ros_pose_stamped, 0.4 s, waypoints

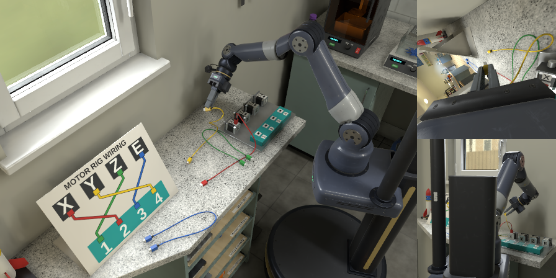R 618 -61 169, 27 71 -65, -19 -62 -76, 11. Base. Camera 340 1107 1180, 16 -69 -71, -97 -23 0
pose: {position: {x: 0.6180, y: -0.0606, z: 0.1687}, orientation: {x: -0.898, y: 0.145, z: -0.082, w: 0.408}}
gripper: {position: 0.0110}
base: {forward: 0.0000, left: 0.0000, turn_left: 0.000}

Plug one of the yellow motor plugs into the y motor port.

pose: {position: {x: 0.5739, y: -0.1192, z: 0.1716}, orientation: {x: -0.834, y: 0.382, z: 0.012, w: 0.398}}
gripper: {position: 0.0000}
base: {forward: 0.0000, left: 0.0001, turn_left: 0.000}
